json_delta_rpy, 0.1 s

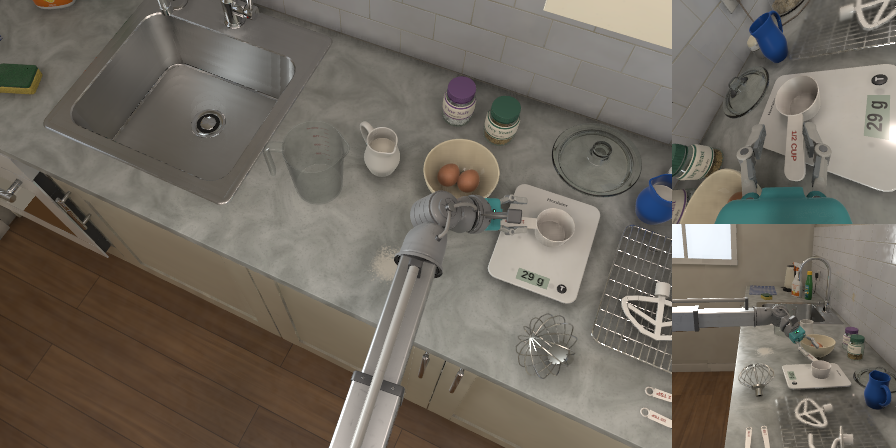R 730 633 87, 88 -9 -46, -31 -85 -44, 41. Camera 298 216 1139, 8 44 -89, 95 -31 -6

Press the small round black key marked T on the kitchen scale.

{"arm": {"position": {"x": 0.0, "y": -0.1, "z": 0.5}}}
